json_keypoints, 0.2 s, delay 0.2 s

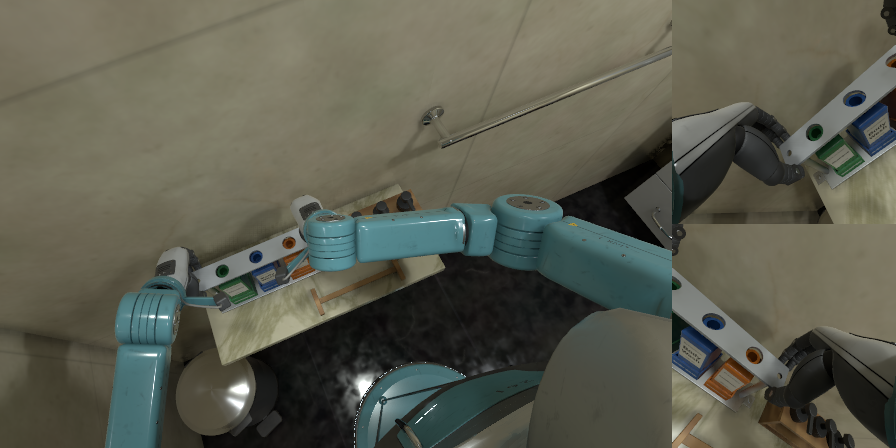R 498 72 149, 2 0 -100, 100 -6 2, 39, tips 15 20 124, 22 74 125, 4 75 125. L 511 304 151, 2 0 -100, -100 6 -2, 40, tips 15 -17 125, 21 -72 126, 4 -72 126. Base. Camera 192 111 859, 39 -11 -92, -44 -90 -7
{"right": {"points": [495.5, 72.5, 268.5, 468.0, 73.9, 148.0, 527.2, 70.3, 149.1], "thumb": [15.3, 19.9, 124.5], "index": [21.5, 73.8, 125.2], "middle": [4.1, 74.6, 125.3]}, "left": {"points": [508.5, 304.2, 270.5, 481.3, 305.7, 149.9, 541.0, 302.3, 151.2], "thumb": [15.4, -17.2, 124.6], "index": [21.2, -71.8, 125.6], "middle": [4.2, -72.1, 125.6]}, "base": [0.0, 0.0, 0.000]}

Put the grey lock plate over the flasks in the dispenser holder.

{"right": {"points": [496.3, 72.2, 263.2, 475.9, 73.2, 142.9, 520.2, 70.5, 143.6], "thumb": [16.3, 32.4, 122.4], "index": [21.2, 65.0, 123.6], "middle": [4.2, 69.8, 124.3]}, "left": {"points": [511.0, 303.6, 264.8, 490.2, 304.9, 144.6, 534.9, 301.9, 145.2], "thumb": [15.4, -26.4, 123.4], "index": [21.0, -65.7, 124.6], "middle": [4.3, -68.9, 124.7]}, "base": [0.2, 0.2, 0.000]}
